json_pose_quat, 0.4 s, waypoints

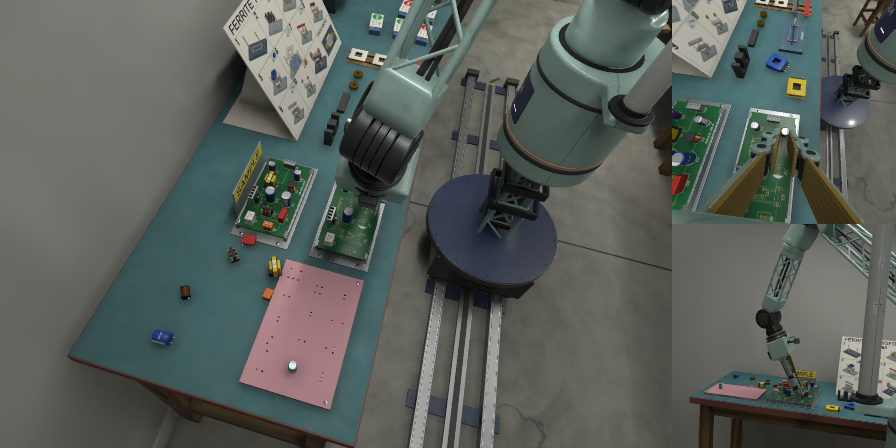R 446 484 58, 1 -45 -89, -100 -2 0, 14. Base. Camera 418 1045 772, 9 -54 -84, -96 -28 7
{"arm": {"position": [0.446, 0.484, 0.058], "rotation": [0.160, 0.696, -0.681, 0.165], "gripper": 0.014}, "base": [0.000, 0.000, 0.000]}

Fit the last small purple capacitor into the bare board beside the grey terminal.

{"arm": {"position": [0.446, 0.483, 0.055], "rotation": [0.162, 0.684, -0.693, 0.162], "gripper": 0.000}}
